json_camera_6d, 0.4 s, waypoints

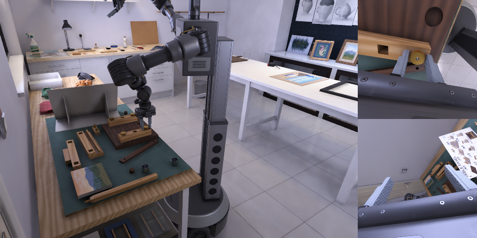R -445 -694 1463, -53 74 -40, -8 43 90, 110. L -194 44 1387, -2 90 44, 88 -19 44, 35. Base. Camera 736, 1 -90 -43
{"right": {"position": [-0.445, -0.694, 1.463], "rotation": [-0.842, -0.511, 0.173, -0.078, 0.432, 0.898], "gripper": 0.110}, "left": {"position": [-0.194, 0.044, 1.387], "rotation": [-0.481, -0.390, 0.785, 0.877, -0.195, 0.440], "gripper": 0.035}, "base": [0.000, 0.000, 0.000]}

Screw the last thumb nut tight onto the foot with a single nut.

{"right": {"position": [-0.445, -0.694, 1.463], "rotation": [-0.842, -0.511, 0.173, -0.078, 0.432, 0.899], "gripper": 0.110}, "left": {"position": [-0.194, 0.045, 1.386], "rotation": [-0.989, -0.082, 0.124, 0.147, -0.430, 0.891], "gripper": 0.035}, "base": [0.000, 0.000, 0.000]}
